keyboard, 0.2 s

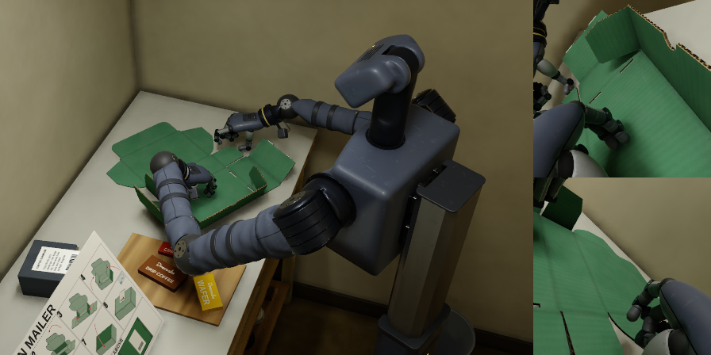R -57 1467 1711, -40 91 -3, -91 -41 -9, 35, tips 13 12 110, 15 80 109, 6 44 74, -10 40 66, -21 39 59. L -135 1468 1493, -8 99 12, -75 2 -66, 60, tips 14 -8 124, 23 -82 125, 7 -83 125, -10 -41 64, -22 -39 58. Base. Camera 1486, 3 68 73, 100 -4 0

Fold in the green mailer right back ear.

R> a6 r15 s6 l4 x16 thumb 1 1 -1 L> x3 ring 0 0 1 little 1 0 1
